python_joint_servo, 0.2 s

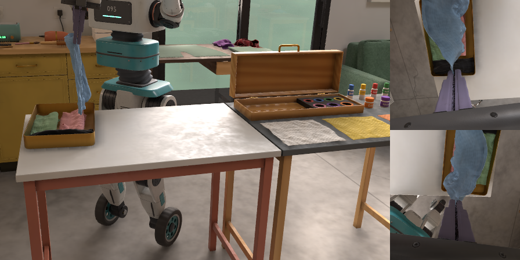R joints 136 7 -106 88 -46 86 34, 382 12 359, 3 -4 -100, 62 -78 5, 2. L joints 122 29 -106 74 118 -90 -94, 541 150 355, 10 -13 -99, -67 72 -16, 2. Torso joints 386. Base. Camera 1747 1252 618, -83 -43 -35, -47 88 3
right.servo_j([2.377, 0.121, -1.858, 1.545, -0.807, 1.504, 0.591])
right.gripper.move(0.002)
left.servo_j([2.138, 0.503, -1.844, 1.297, 2.066, -1.563, -1.632])
left.gripper.move(0.002)
torso.move(0.386)
base.move(0.000, 0.000, 0.000)

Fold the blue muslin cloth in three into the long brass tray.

right.servo_j([2.378, 0.117, -1.854, 1.551, -0.818, 1.510, 0.570])
right.gripper.move(0.000)
left.servo_j([2.138, 0.484, -1.839, 1.281, 2.058, -1.583, -1.670])
left.gripper.move(0.003)
